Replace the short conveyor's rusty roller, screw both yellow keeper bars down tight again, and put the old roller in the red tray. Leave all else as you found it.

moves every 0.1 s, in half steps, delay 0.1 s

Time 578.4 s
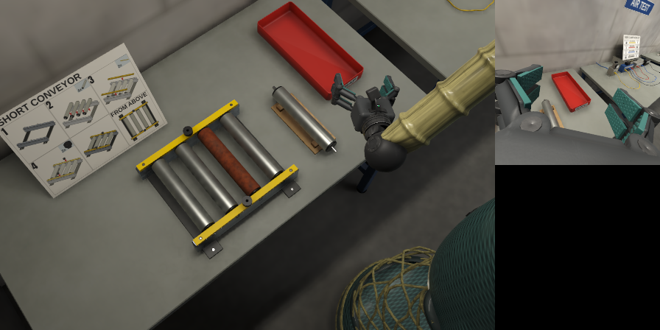C565 R566745414493530595599513503112e652648396

hold
B500500502
B500500508
B500500517
B500500525
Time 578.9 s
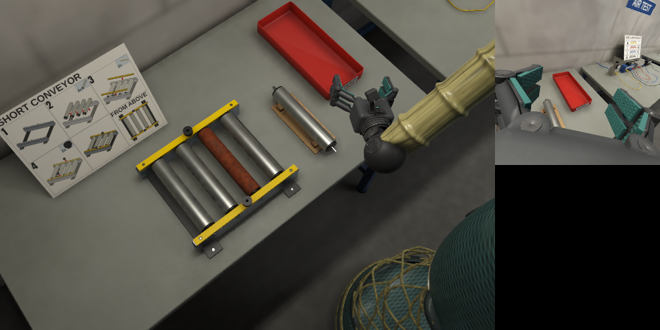C565 R563745412490530595599513506112e650648396

R497500498 B500500533
B500500541
B500500548
B500500554
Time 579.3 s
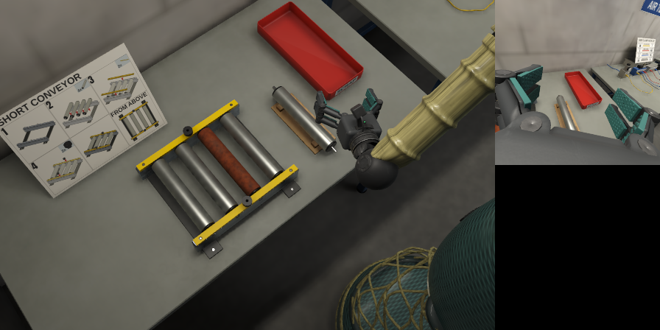C565 R550745399479530593598513518112e638648394

B500500560
B500500567
R499500497 B500500571
B500500574
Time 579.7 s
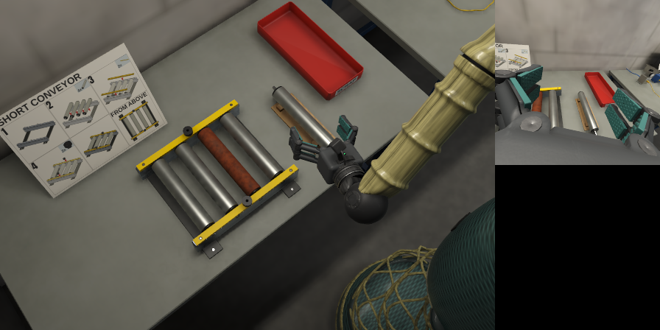C565 R533745376461530587592513536112e620648388

B500500578
B500500581
R498500499 B500500582
B500500582
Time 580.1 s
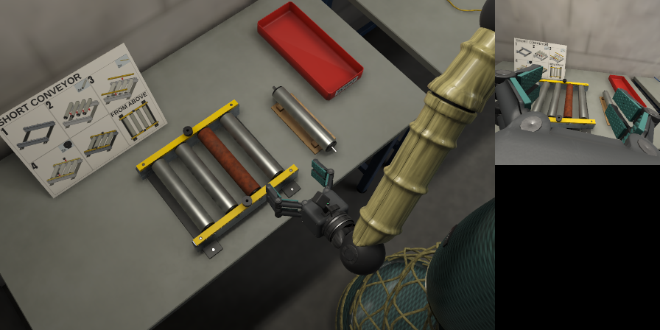C565 R518745343441530575581513558112e600648375

B500500582
B500500581
B500500580
B500500576
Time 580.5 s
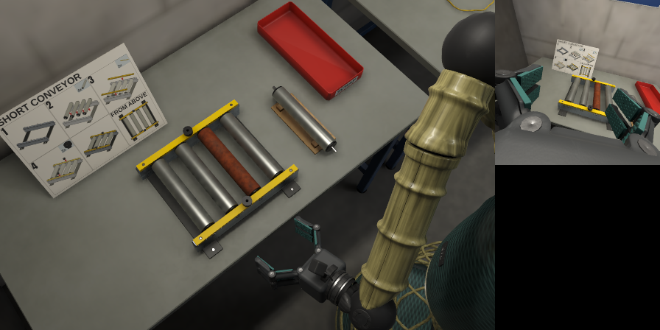C565 R512745306425530559564513576112e583648358

B500500572
R502498501 B500500568
B500500564
B500500558
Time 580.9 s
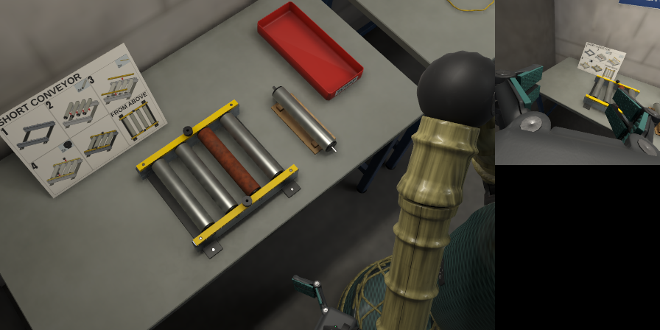C565 R514745275414530542547513587112e573648341

B500500551
B500500544
R501500503 B500500537
B500500530
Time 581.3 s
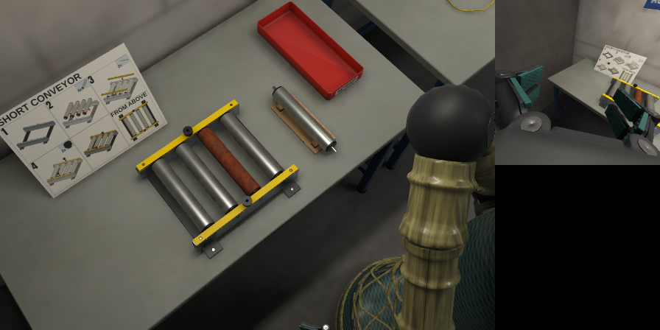C565 R518745256409530529534513593112e568648329

R499500502 B500500521
B500500513
B500500503
R501500503 B503500491
